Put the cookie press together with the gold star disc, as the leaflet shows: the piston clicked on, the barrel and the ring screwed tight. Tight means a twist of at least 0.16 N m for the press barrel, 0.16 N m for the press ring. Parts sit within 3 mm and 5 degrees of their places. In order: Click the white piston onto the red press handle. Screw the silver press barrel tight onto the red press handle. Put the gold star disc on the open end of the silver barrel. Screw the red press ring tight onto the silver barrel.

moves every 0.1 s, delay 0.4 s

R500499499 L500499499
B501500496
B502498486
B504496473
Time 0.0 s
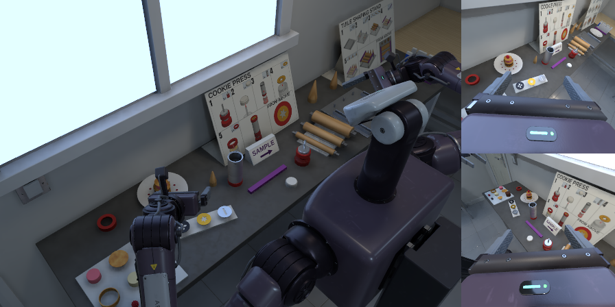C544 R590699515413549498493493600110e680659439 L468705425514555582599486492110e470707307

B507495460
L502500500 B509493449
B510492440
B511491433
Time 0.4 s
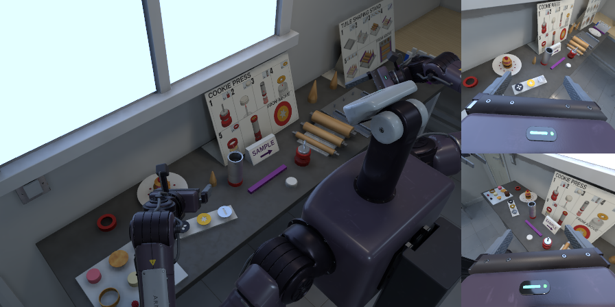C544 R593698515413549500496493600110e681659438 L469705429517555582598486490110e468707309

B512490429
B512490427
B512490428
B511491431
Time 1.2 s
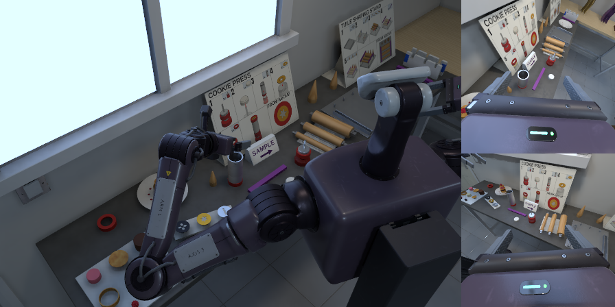C544 R647698510419549533534493594110e698659407 L500706477546555569587486453110e454707365

B503497481
R498499498
hold
hold
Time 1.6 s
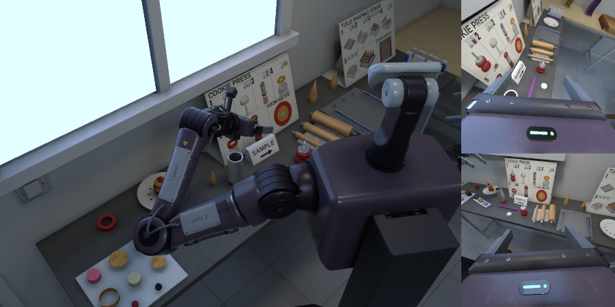C544 R668699502425549546549493587110e702659391 L517705493557555561579486440110e454707391

hold
hold
hold
hold
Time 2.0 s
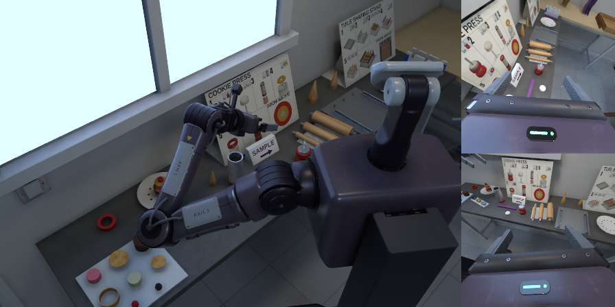C544 R671698501426549547550493586110e702659387 L520705495558555560577486438110e454707396

hold
R495503499499501498472 L500508499499498500460
R490508501498502495500 L501517500497497501460
R483514502497502492500 L500527505495495501460
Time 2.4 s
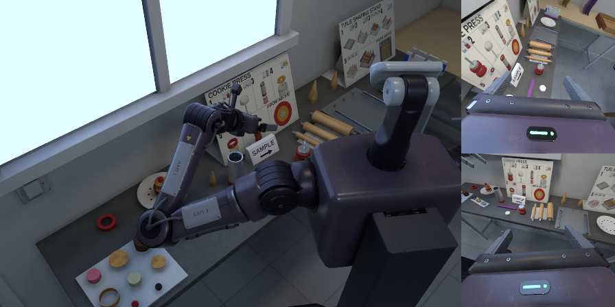C544 R670699501426549547550493586110e702659388 L519706495558555560577486438110e454707396

R477520503496503489500 L499536509493493501500
R471524505495505487500 L501544507492491502500
R468528505494506485500 L505549502492490502470
R468529505494506484500 L511550498492489502500
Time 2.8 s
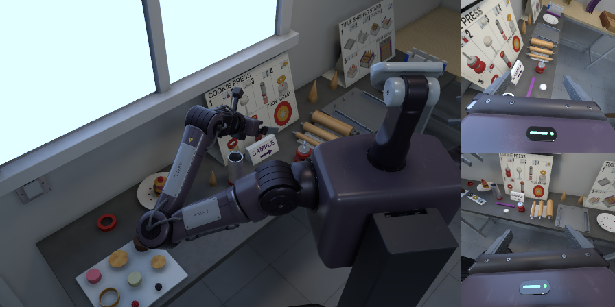C544 R668701501430554547552492585109e702659388 L520711495555557560580485441110e455707396

R468528505495506484500 L516548497491488503500
R469529507495507483500 L520541496490487505500e508518527
R470528508495507483500 L523534496490487507500e517531540
R473525508496506486500 L525526497492489507500e521529545
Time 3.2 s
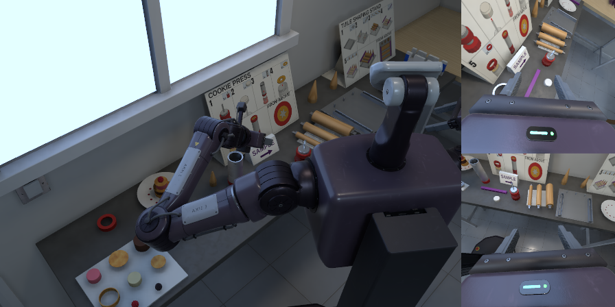C544 R655713504447570547556488582082e704657393 L521731498546566559587480455067e454707396

R476522506497506488500 L525520497493491507500e521518550
R479518503498505489500e487550567 L522516496494492507500e519508549
R483513501498503491500e485526550 L515512496496494505500e517502538
R486508499499502493500e487502536 L511509496496496503500e509493532
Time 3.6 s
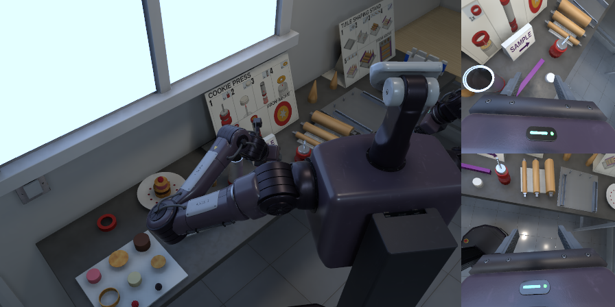C544 R641726507470584545559479578082e709664415 L531749497529578556595482475067e458714407

R488507498499502494500e489490528 L510507496497496502500e504483532
R489507499499502495500e489485526 L510507498497496503500e503477534
R490508500499502495500e487483526 L510508498497496503500e505474534
R489509500499502496500e487484523 L511509498497496503500e508471535
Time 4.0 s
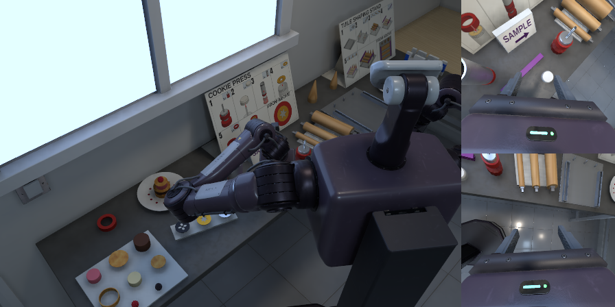C544 R632733509486589543561473575082e705683441 L540756497516584552599489487067e466719426

R482512501503501503500e494495510 L515514496495494503500e517465544
R475515502507500511500e503506495 L518518494493492504500e529462550
R472517502508499515500 L516516495493493505500e531471541
R470517503509499516500 L512512496495495504500e526480527
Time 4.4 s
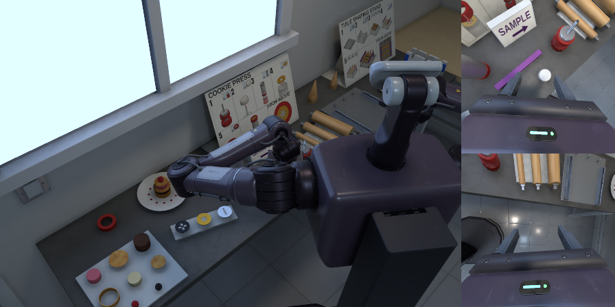C544 R627738510495590543561469573082e698675455 L545760496508587549600494494067e469707444

R467517504509499516500 L506507496497497502500e514489514
R466517504509499517500
R466517505510499517500
R469516505510499517500
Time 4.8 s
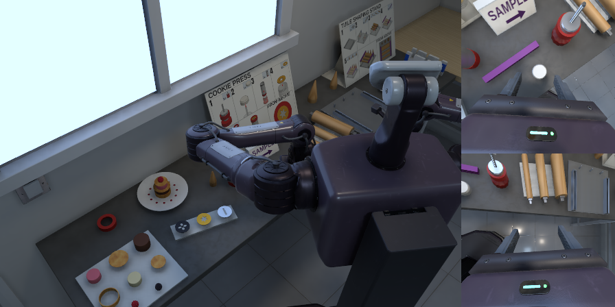C544 R617744511480584551565473570082e700677453 L551766495499591542600499504067e478696460

R470516505509499517500
R470516506510498517500
R470516506510498517500
R471516505510499516500
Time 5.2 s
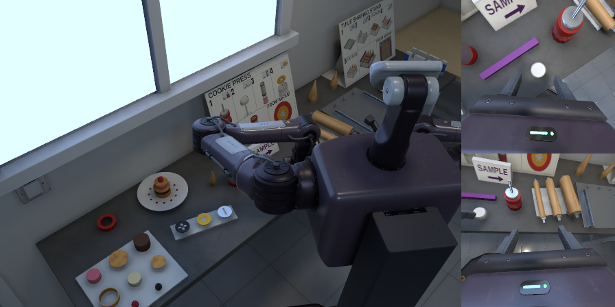C544 R602752514461569560570480568082e701684449 L552767495497592540600500506067e482693463

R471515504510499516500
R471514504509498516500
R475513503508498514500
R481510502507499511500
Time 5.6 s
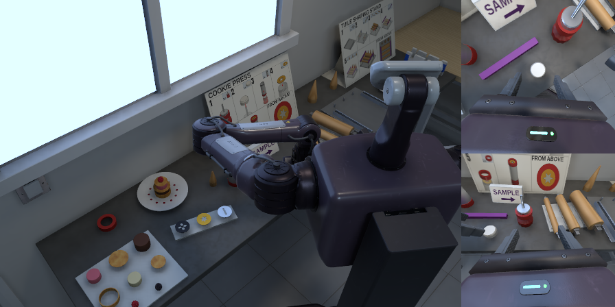C544 R589760516444549567573490568082e698694452 L552767495497592540600500506067e482693463

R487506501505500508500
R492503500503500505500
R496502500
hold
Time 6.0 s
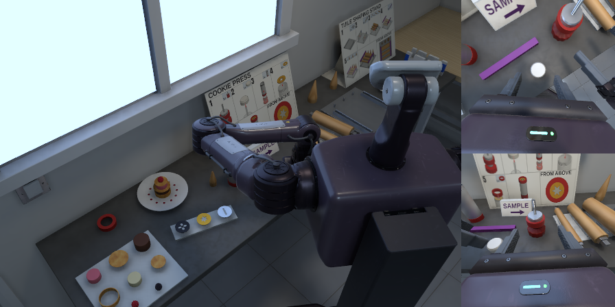C544 R577766518434528570572498569082e688708458 L552767495497592540600500506067e482693463

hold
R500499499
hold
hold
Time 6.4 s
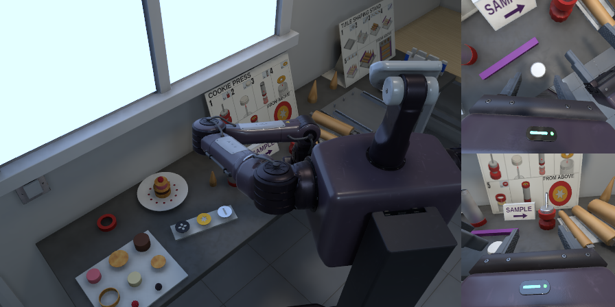C544 R574768519432521571572500569082e684713459 L552767495497592540600500506067e482693463

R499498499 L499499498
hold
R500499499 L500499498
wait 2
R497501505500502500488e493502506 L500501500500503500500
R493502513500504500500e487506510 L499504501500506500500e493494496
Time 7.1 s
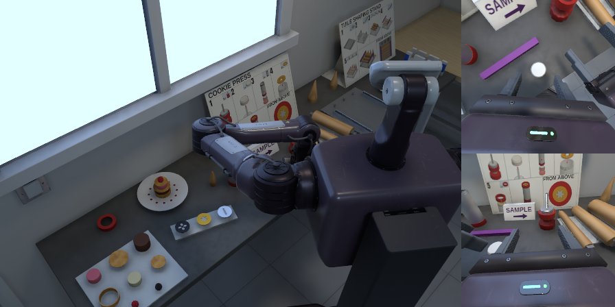C544 R574768519433521571572500569082e684713459 L552767494497592540600500506067e482693463

R487503521500507500500e480511511 L498507502500509500500e490491495
R485505528500509500500 L499508504500511499500e487495492
R483507533500510500500 L499510504500514499500e485503487
R481507535500509500500 L499512504500515500500e485509486
R482506531500506500500 L500517507501510500500
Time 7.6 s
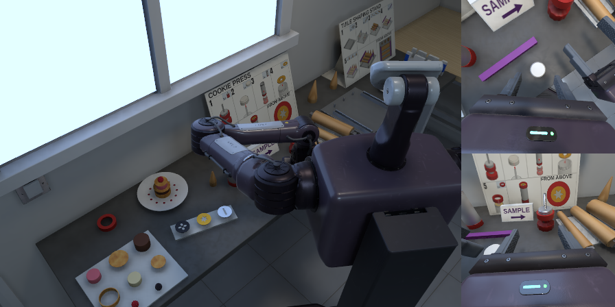C544 R572769523436521574575500566082e679716462 L552769495500592540600501500067e480691462

R484505526 L502522509501504500500
R488504519 L502520508
R493502513 L502515505
R497501505 L502507502500501499500
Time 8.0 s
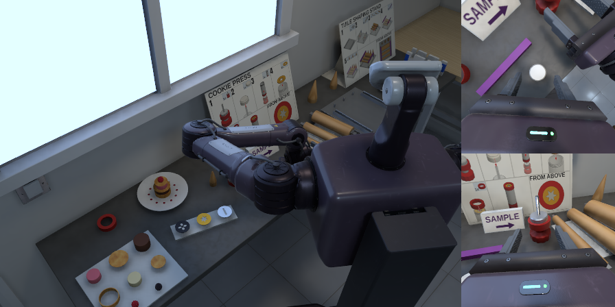C544 R565772536445521581583500556070e668721466 L552773497507592539598500481067e475692458

hold
L500499498500500500500
R500499499500500500473 L500499499500500500465
hold
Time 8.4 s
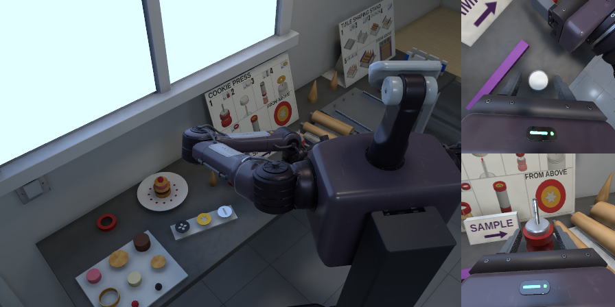C544 R559774546447521582584500554070e660723468 L552782501508592539598501478067e475696457

hold
hold
hold
hold
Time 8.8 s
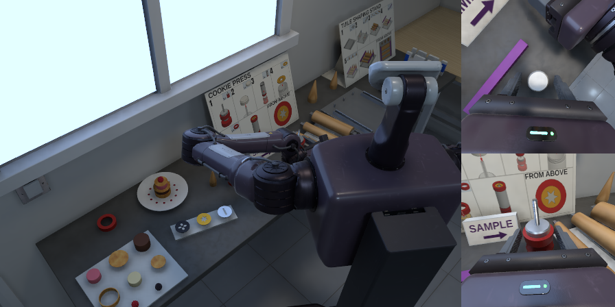C544 R559774546447521582584500554070e660723469 L552783501509592539597500477067e475697457

hold
hold
hold
L501493499
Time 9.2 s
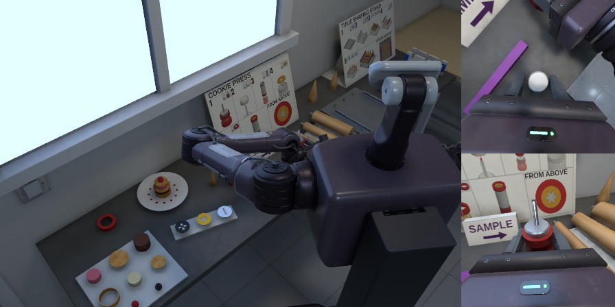C544 R559774546447521582584500554055e660723469 L552783501509592539597500477043e475696457

L501486499
L500481499
L500478499
L500481499
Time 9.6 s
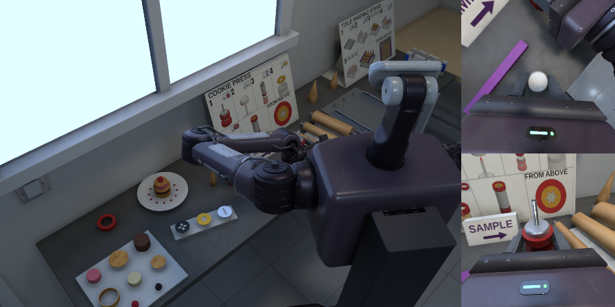C544 R559774546447521582584500554055e660723469 L552782501509592539597500477042e475696457

L500486499
L500492499
hold
hold
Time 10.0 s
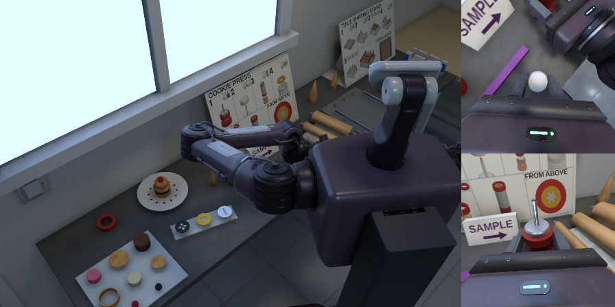C544 R559774546447521582584500554055e660723469 L552774501510592539597500477042e475693457

hold
hold
L501499499
L502499499
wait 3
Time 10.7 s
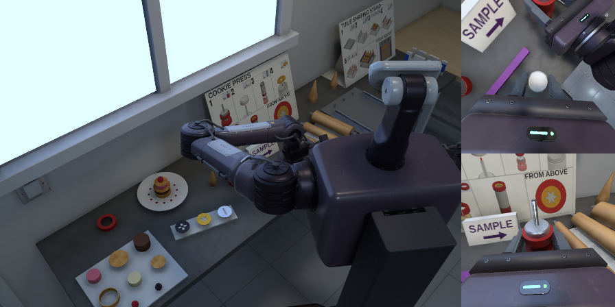C544 R559774546447521582584500554055e660723469 L552771501509592539597500477042e475692458

L499492500500502500500
L497483503500504500500
L496474509500507500500
L497469516500510501500
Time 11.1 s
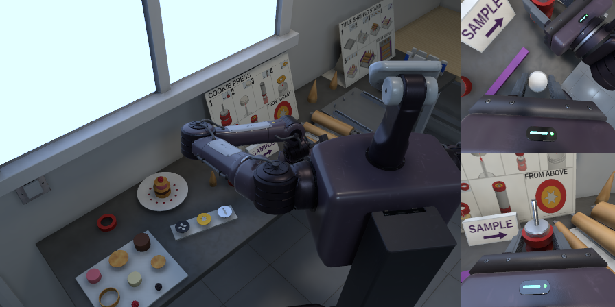C544 R559774546447521582584500554055e660723469 L553771501509592539597500477042e475692458

L501470528500512501500
L506475538499513500500
L509479543500513500500
L509482543501512500500
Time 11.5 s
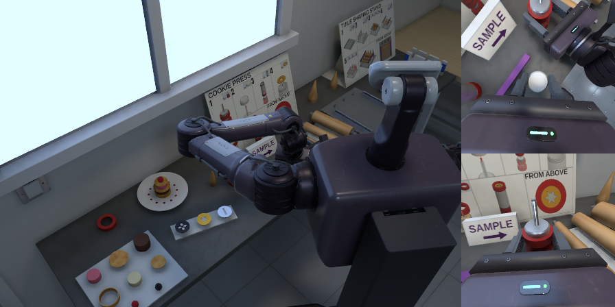C544 R559774546447521582584500554055e660723469 L551761505513592538594500467042e472687457

L508484538501511499500
L507486531501509499500e515491511
L505489522501506500500e513492509
L503493514501504500500e509495506
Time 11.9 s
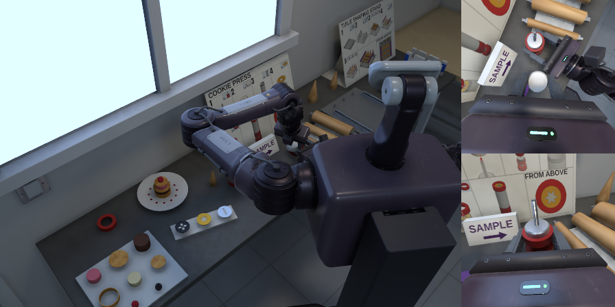C544 R559774546447521582584500554055e660723469 L554753522519592534587500451042e476683460

L502496507
hold
L500499499500500500500
hold
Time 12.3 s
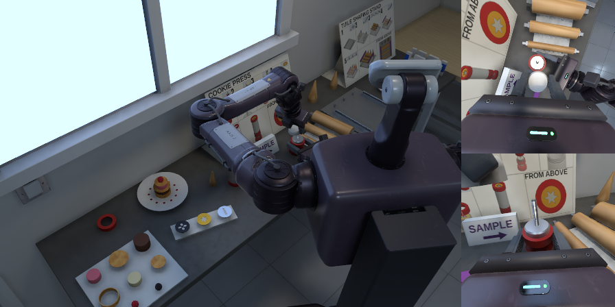C544 R559774546447521582584500554055e659723469 L556748534524592532580500441042e482679465

hold
L504502504
L509504510
L513506515
L514508516
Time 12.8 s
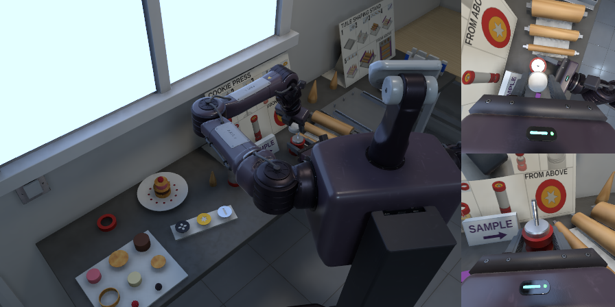C544 R559774546447521582584500554055e660723469 L556747536524592532580500440042e483678466

L509511510
L504512504
L500511500
L500509498
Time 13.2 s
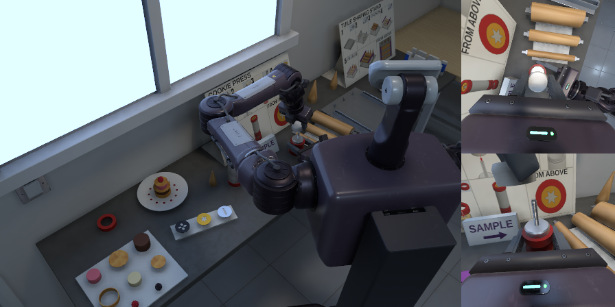C544 R559774546447521582584500554055e660723469 L560750541524592532580500440042e488679469

L500508498
L500508499
hold
hold
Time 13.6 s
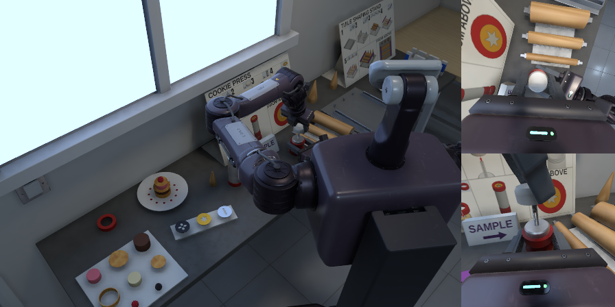C544 R559774546447521582584500554055e660723469 L562755544524592532580500440042e492681471

L499499498
L499496498
L499495499
hold
hold
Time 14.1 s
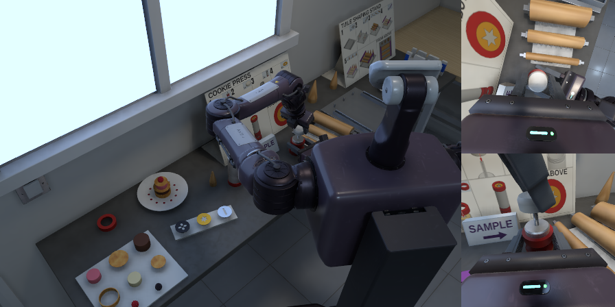C544 R559774546447521582584500554055e659723469 L562757544525591532580500440042e492682470

hold
L500499498
L500501499500500500526
hold
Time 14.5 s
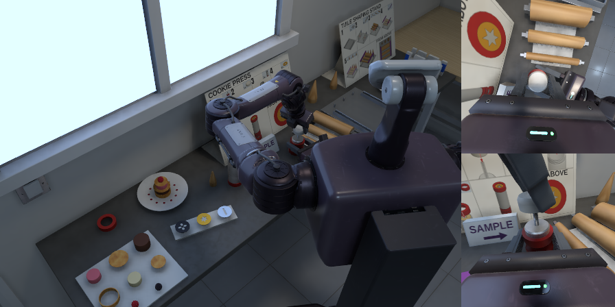C544 R558773546447521582584500554055e660723469 L562757544524592532580500440042e492682470

hold
hold
hold
hold
L499498497
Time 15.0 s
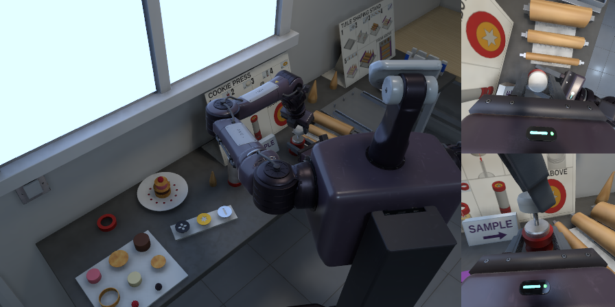C544 R559774546447521582584500554055e660723469 L562757544525591532580500440042e492682470

L498491495
L495482493
L490478489498496500500
L484477487496491499500
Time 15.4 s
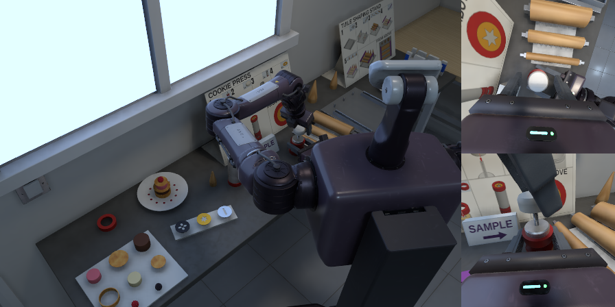C544 R559774546447521582584500554055e660723469 L562757544524592532580500440068e492682470

L480483485494487498500
L477488484492485498500
L475494482491484498500
L474497482492483498500e487494493
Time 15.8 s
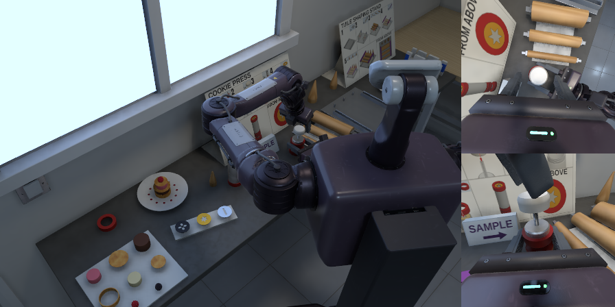C544 R559774546447521582584500554055e660723469 L560751541524592532581499442068e489680469

Re497499501 L473500482492483499500e487487491
L474500482493483499510e489483491
L474500482493483500500e488483490
L474499482493483500500e489484490
